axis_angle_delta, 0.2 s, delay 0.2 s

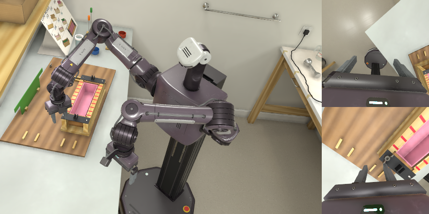R 429 -441 136, -1 0 -100, -98 17 0, 45. L 510 53 327, 0 0 -100, 0 -100 0, 110. Base. Camera 990 458 1280, -61 -38 -69, -65 74 17

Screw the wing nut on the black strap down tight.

right position: -0.4 -3.9 0.0; rotation: 0.50 -0.86 -0.02 0.3; gripper: 4.5
left position: 0.0 -0.1 0.0; rotation: 0.20 -0.94 -0.27 0.1
base: 0.0 0.0 0.0
